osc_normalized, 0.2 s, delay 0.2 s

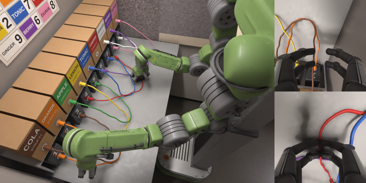R 429 -153 863, 13 -13 -98, 73 69 1, 2, tips 18 -11 131, 18 7 132, -18 7 133, -18 -7 132. L 469 414 1001, 15 2 -99, -19 98 -1, 24, tips 19 21 131, 18 -20 131, -18 -20 130, -18 20 131. Base. Camera 221 503 1721, 19 -53 -83, -96 -27 -4

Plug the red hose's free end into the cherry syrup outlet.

[-0.050, 0.047, 0.020, -0.013, 0.000, 0.014, 1.00, 0.000, 0.082, -0.060, 0.000, -0.123, -0.104, 0.000, -0.123, -0.117, 0.000, 0.122, -0.110, 0.000, 0.000, 0.000, 0.000, 0.000, 0.000, 0.61, 0.000, 0.000, 0.000, 0.000, 0.000, 0.000, 0.000, 0.000, 0.000, 0.000, 0.000, 0.000, 0.000, 0.000, 0.000]
